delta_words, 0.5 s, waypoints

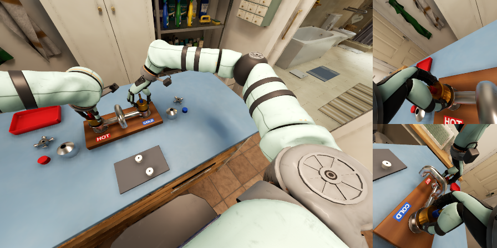R -155 375 384, 1 100 1, -92 1 -39, 35, tips 13 16 104, 20 63 105, 5 64 105. L -313 376 295, 0 100 0, 93 0 -37, 35, tips 12 -14 104, 21 -61 106, 5 -62 105. Base. Camera 467, 7 79 61, 100 -8 0

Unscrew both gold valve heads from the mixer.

R right 1 up 1 away 1 tipnear 1 ccw 36 close 15t499514497i499490498m500491498 L right 1 up 1 ccw 36 close 15t501485497i499509498m500508498 B500500500
